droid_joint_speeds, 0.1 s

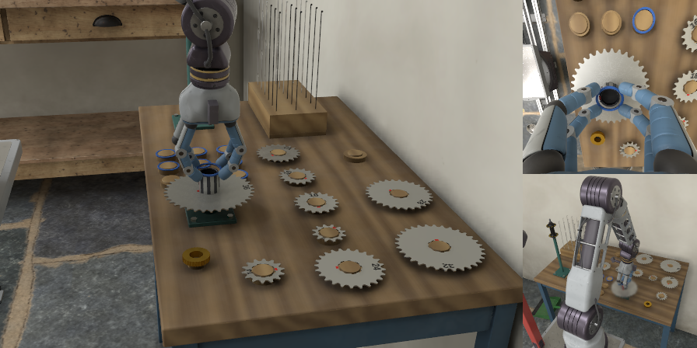R joints 3 24 128 13 30 -13, 727 2 91, -1 11 -99, 100 -3 -1, 26, tips 19 -21 147, 18 21 147, -18 20 146, -18 -20 146. Torso joints 320. Base. Camera 599 -937 519, 20 88 -42, 98 -22 1

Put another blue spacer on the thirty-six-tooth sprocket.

[0.06, -0.02, 0.09, 0.24, -0.13, -0.29, 0.91, 0.000, 0.000, 0.000, 0.000, 0.000, 0.000, 0.000, 0.000, 0.000, 0.000, 0.000, 0.000, 0.000, 0.000, 0.000, 0.00]
